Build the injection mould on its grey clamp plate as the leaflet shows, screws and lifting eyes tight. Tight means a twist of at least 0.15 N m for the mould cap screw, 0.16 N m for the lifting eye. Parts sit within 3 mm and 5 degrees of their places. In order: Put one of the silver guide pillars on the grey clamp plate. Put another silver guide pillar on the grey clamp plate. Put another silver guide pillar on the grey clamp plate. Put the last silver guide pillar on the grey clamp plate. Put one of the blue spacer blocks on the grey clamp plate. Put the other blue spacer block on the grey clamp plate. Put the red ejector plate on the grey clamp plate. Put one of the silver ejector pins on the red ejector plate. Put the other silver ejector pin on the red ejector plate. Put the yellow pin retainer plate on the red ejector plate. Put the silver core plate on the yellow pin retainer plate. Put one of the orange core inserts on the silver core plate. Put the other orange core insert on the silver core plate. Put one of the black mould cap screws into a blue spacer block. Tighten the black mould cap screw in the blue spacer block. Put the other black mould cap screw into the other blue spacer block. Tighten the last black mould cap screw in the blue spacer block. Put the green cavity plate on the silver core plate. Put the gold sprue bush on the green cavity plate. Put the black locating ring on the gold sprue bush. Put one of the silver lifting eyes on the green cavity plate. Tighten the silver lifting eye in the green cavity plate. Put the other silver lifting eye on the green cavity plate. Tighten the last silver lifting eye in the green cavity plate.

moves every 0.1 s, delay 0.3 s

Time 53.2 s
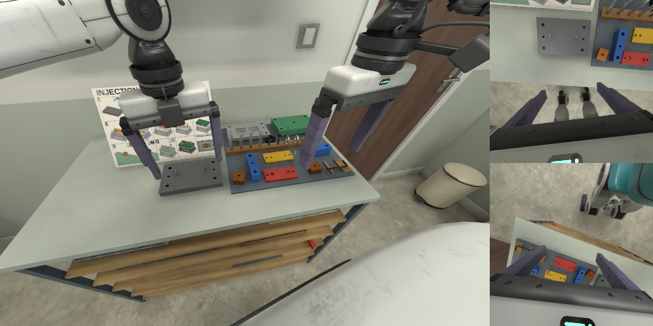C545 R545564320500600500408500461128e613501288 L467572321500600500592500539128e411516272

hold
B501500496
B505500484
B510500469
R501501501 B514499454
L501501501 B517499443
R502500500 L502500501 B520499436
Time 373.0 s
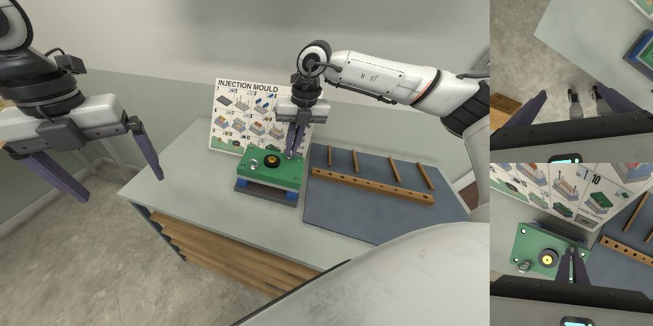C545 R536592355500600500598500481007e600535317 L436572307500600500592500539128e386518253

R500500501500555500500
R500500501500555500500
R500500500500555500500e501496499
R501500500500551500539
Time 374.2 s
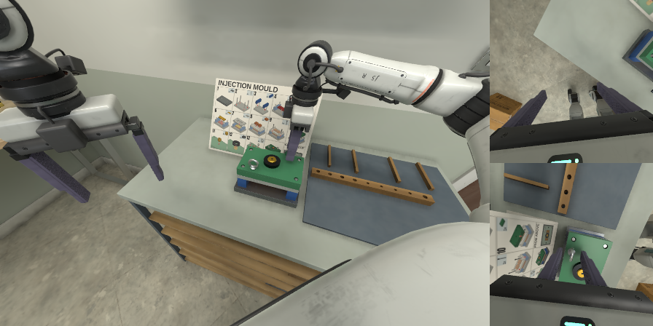C545 R536592355500600500475500403046e600534316 L436572307500600500592500539128e386518252

R500501500500447500500
R500500500501446500500
R500499500501445500500e501498499
R501500500500445499500
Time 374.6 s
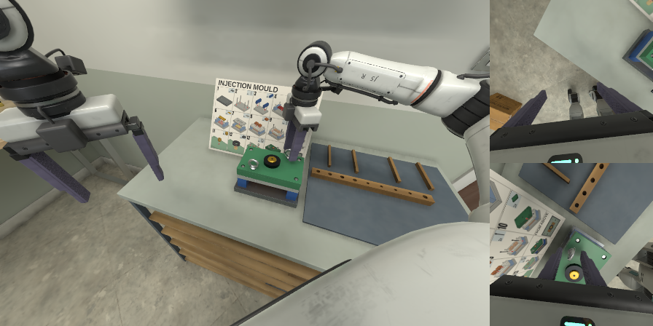C545 R536593355500600500519500402046e600535316 L436572307500600500592500539128e386518252

R500500500500446499500
R500500500500446500500
R500500500500445500500
R500500500500445500500
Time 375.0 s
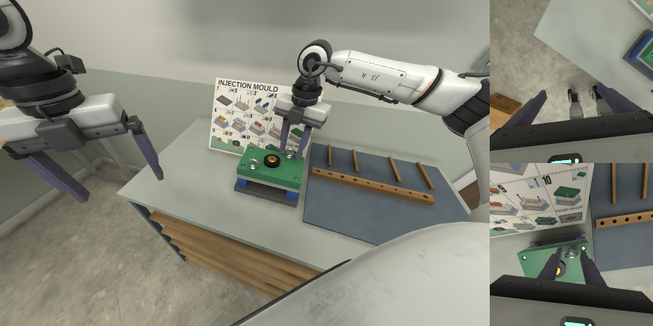C545 R536592355500600500586500448046e600534316 L436572307500600500592500539128e386518252

R500500500500445500500e500499500
R500500500500446500500
R500500500500446500500
R500500500500445500500
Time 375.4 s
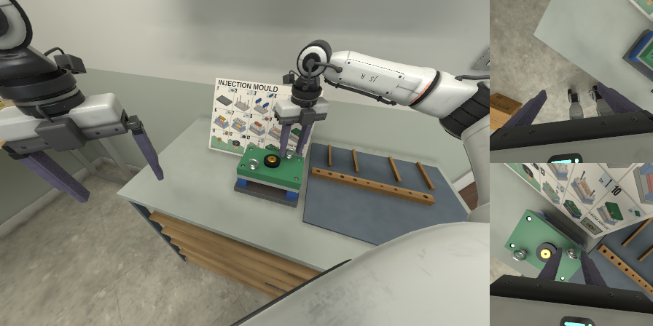C545 R536592355500600500598500519046e600536317 L436572307500600500592500539128e386518252

R499500500500445500500
R500500500500446500500e500499500
R500500500500446500500
R500500500500445500500
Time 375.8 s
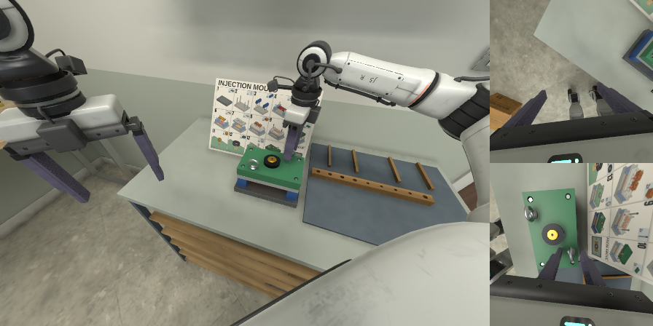C545 R536592355500600500543500590046e600536317 L436572307500600500592500539128e386518252

R500501500500445500500
R500500500500446500500
R500499500500446499500e501497499
R500500500501445499500
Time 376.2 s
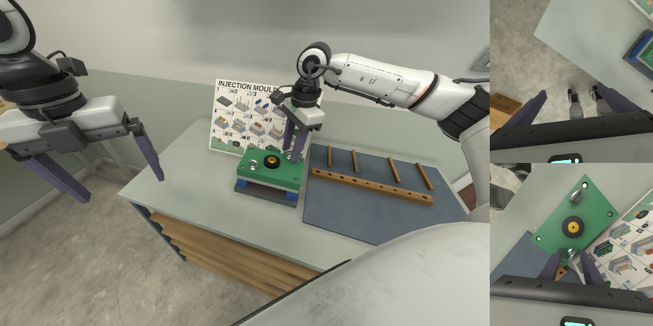C545 R536593355500600500462500593046e600537317 L436573307500600500592500539128e386518252

R500500500500445500500
R500500500500445500500
R500500500500446500500
R500500500500446499500
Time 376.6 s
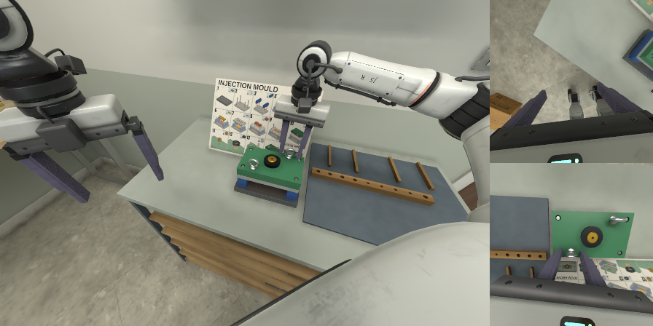C545 R536592355500600501406500534046e600536317 L436572307500600500592500539128e386518252

R500500500500445499500e500499500
R500500500500449500460
R500500500500469500460
R500500500500489500460
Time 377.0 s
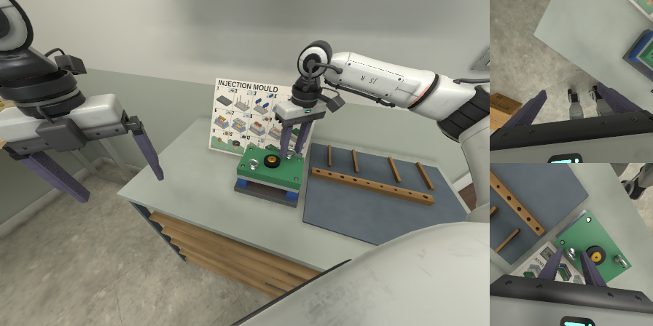C545 R536592355500600501407500463046e600537317 L436572307500600500592500539128e386518252

hold
R500500500500500500460
R500500500500501500479
hold
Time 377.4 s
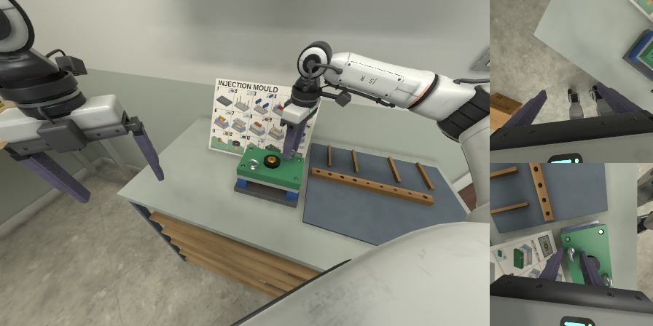C545 R536592355500600500435500424043e600537317 L436572307500600500592500539128e386518252

hold
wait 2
R500500500500523500500
R500500500500546500500
R500500500500553500500
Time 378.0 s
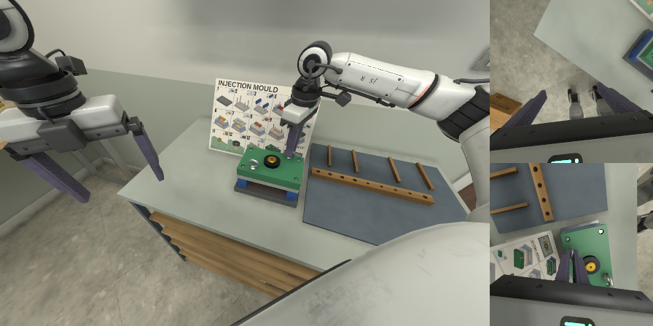C545 R536592355499600501435500424007e600537317 L436572307500600500592500539128e386518252

R500500500500554500500e501496499
R500500500500555500500
R500500500500555501500
R500500500500555501500
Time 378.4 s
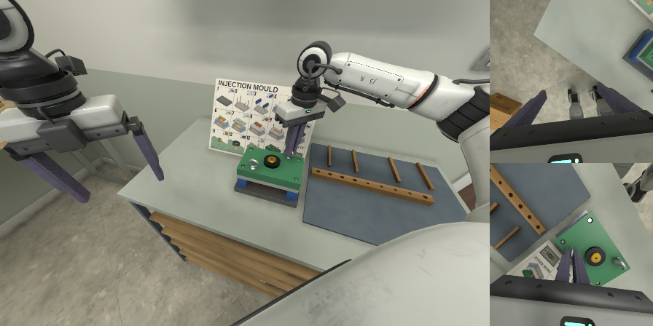C545 R536592355500600501405500469007e600537317 L436572307500600500592500539128e386518252

R500500500500555500500
R500500500500554501500
R500500500500554501500e501496499
R499500500500555501500
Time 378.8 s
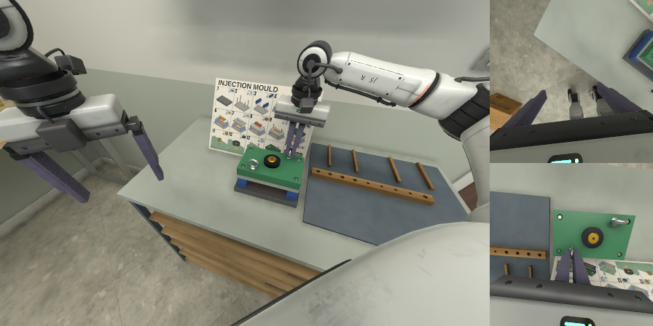C545 R536592355500600501413500550007e600536317 L436572307500600500592500539128e386518252

R499500500500555501500
R499500500500555501500
R499500500500555501500
R499500500500555501500
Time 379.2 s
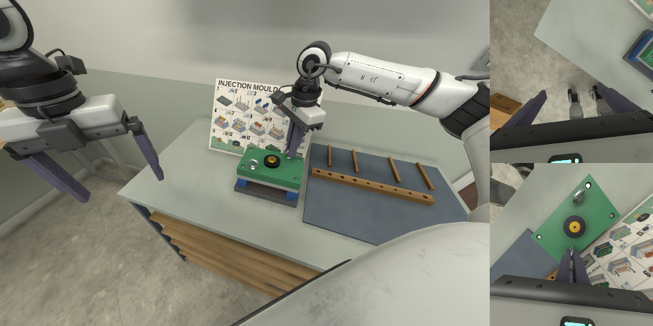C545 R536592355500600501468500595007e600536317 L436572307500600500592500539128e386518253

R499500500500554501500
R499500500501554501500e501497499
R500500501501555501500
R500500501501555501500
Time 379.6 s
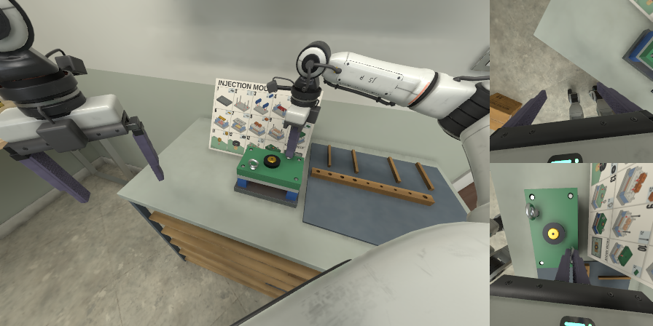C545 R536593355501600500558500582007e599536317 L436572307500600500592500539128e386518252

R500500501501555500500
R500500501501555500500
R500500501501555500500
R500500501501554500500e501496499
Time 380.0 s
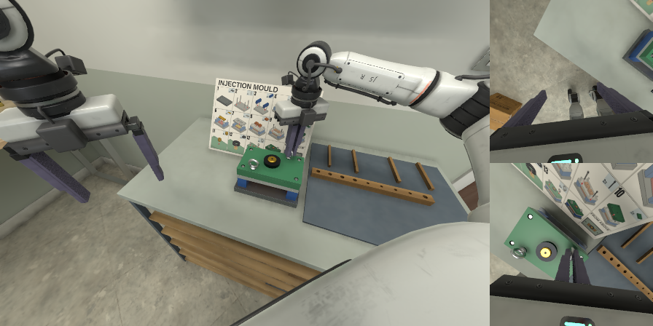C545 R536592355500600500599500513007e600535317 L436572307500600500592500539128e386518253

R500500501501554500500
R500500501500555500500
R500500501500555500500
R500501500500555500500
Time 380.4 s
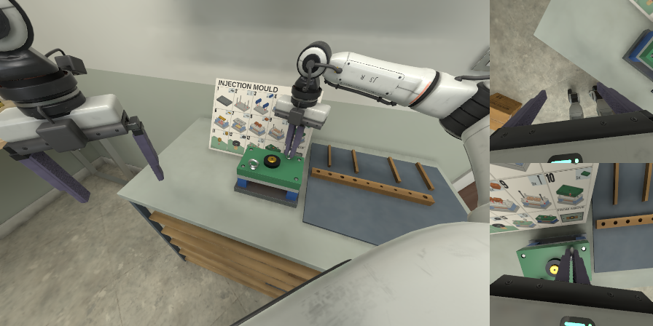C545 R536593355500600500576500435007e600535317 L436572307500600500592500539128e386518253

R500501500500551500539
R500500500500531500500
R500500500500511500500
hold
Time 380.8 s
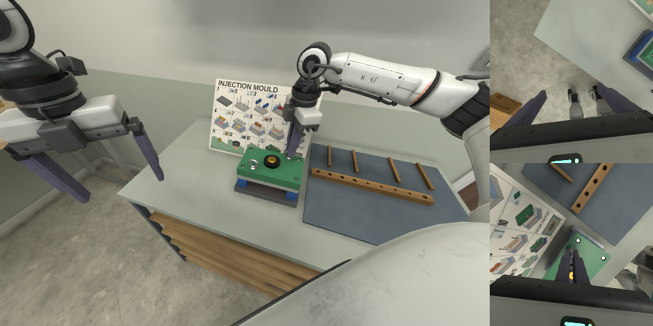C545 R536593355499600500503500400007e600535316 L436572307500600500592500539128e386518253

hold
hold
R500501500500496500500
R500501500500477500500e501497499
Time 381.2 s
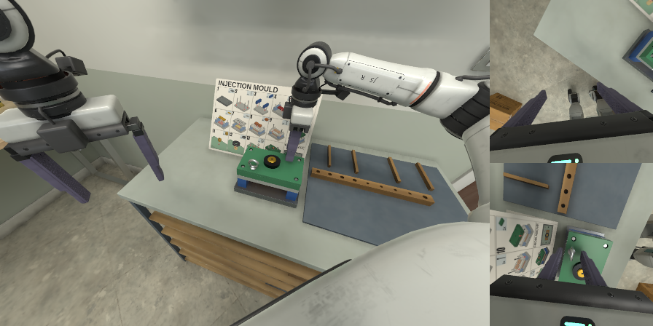C545 R536593355500600500474500403046e600535316 L436572307500600500592500539128e386518252

R500500500500456500500
R500499500500447500500
R500500500500446500500
R501500500501445500500
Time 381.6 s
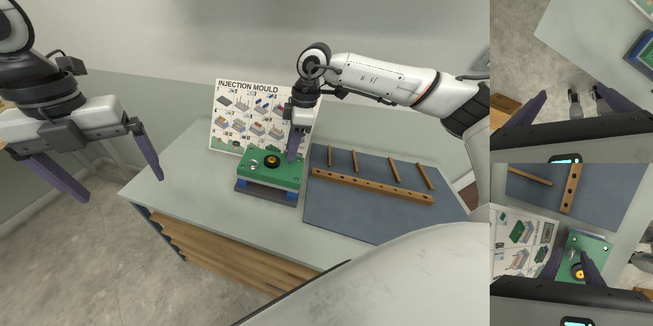C545 R536593355500600500490500401046e600535316 L436572307500600500592500539128e386518252

R500500500501445500500
R500500500500446499500e500499500
R500500500500446499500
R500500500500445500500
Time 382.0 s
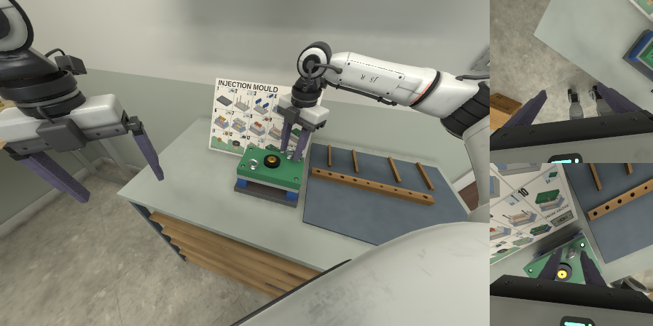C545 R536593355499600500566501425046e600535316 L436572307500600500592500539128e386518252

R500500500500445500500
R500500500500445500500
R499500500500445500500e500499500
R500500500500446500500
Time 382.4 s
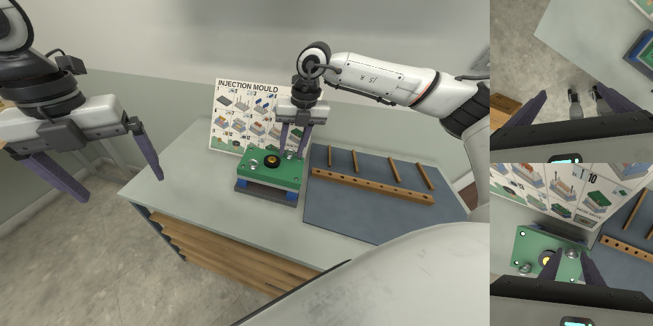C545 R536593355500600500600500498046e600536317 L436572307500600500592500539128e386518252

R500500500500446500500
R500500500500445500500
R500500500500445500500
R500500500500446500500e501498499
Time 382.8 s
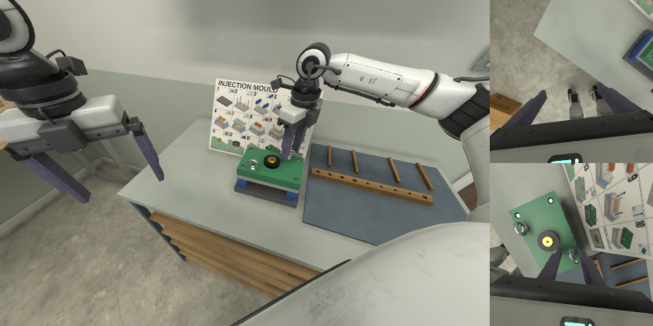C545 R536593355500600500576500565046e600536317 L436572307500600500592500539128e386518252

R500500500500446500500
R500499500500445500500
R500500500500445500500
R500500500500446499500
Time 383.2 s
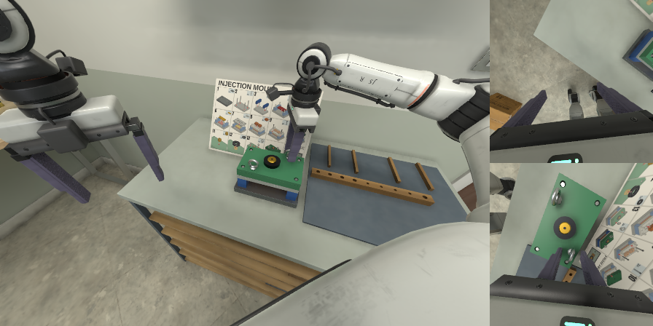C545 R536593355500600500493500600046e600536316 L436572307500600500592500539128e386518252

R500500500500446499500
R500500500500445500500e501497499
R500500500500445500500
R500500500500446500500
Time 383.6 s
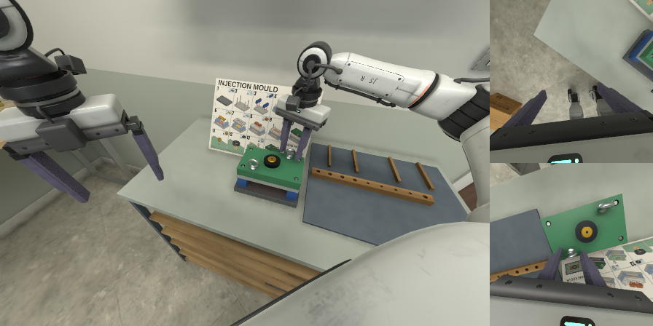C545 R536593355500600500421500562046e600537317 L436572307500600500592500539128e386518252

R500500500500446500500
R500500500500445500500
R500500500501449500460
R500500500501469500460
